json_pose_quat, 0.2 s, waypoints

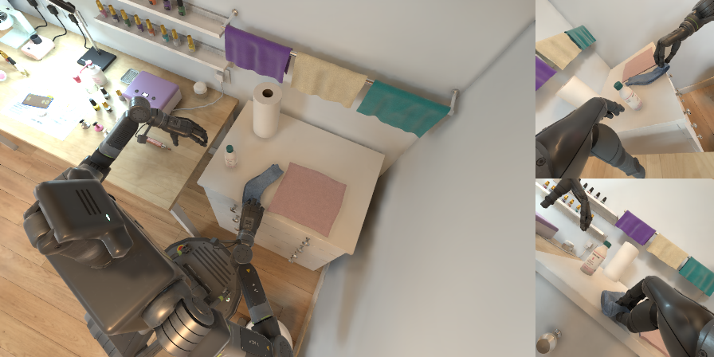R 394 -48 345, 56 35 -75, 64 39 67, 1, tips 16 39 125, 25 54 127, 4 55 126, -12 44 120, -28 49 110. L 390 279 431, 11 -14 -98, -63 75 -18, 96, tips 15 12 123, 21 -106 124, 4 -106 125, -13 -107 122, -28 -104 102. Base. Camera 148 -302 1397, 33 25 -91, 69 -73 5
{"right": {"position": [0.394, -0.048, 0.345], "rotation": [0.172, 0.455, 0.816, 0.312], "gripper": 0.001, "thumb": [0.016, 0.039, 0.125], "index": [0.025, 0.054, 0.127], "middle": [0.004, 0.055, 0.126], "ring": [-0.012, 0.044, 0.120], "little": [-0.028, 0.049, 0.110]}, "left": {"position": [0.390, 0.279, 0.431], "rotation": [0.030, -0.341, 0.936, -0.084], "gripper": 0.096, "thumb": [0.015, 0.012, 0.123], "index": [0.021, -0.106, 0.124], "middle": [0.004, -0.106, 0.125], "ring": [-0.013, -0.107, 0.122], "little": [-0.028, -0.104, 0.102]}, "base": [0.000, 0.000, 0.000]}

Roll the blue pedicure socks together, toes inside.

{"right": {"position": [0.397, -0.047, 0.347], "rotation": [0.133, 0.464, 0.841, 0.244], "gripper": 0.000, "thumb": [0.019, 0.071, 0.109], "index": [0.019, 0.034, 0.118], "middle": [0.004, 0.046, 0.121]}, "left": {"position": [0.391, 0.279, 0.431], "rotation": [0.029, -0.341, 0.936, -0.084]}}
